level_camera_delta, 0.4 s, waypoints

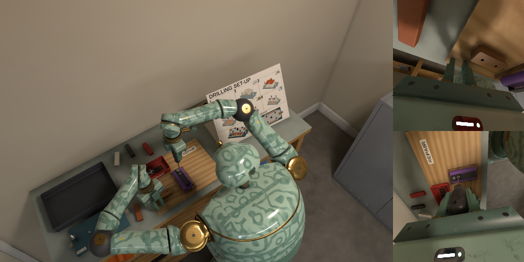R -152 1068 692, 0 100 -2, 57 -1 -82, 33. L -240 1245 538, 30 91 -28, 67 0 74, 18. Base. Camera 1269, -5 79 61, 100 6 0

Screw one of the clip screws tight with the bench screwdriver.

R498500500501390502467 L500504500500501500501 B500500500
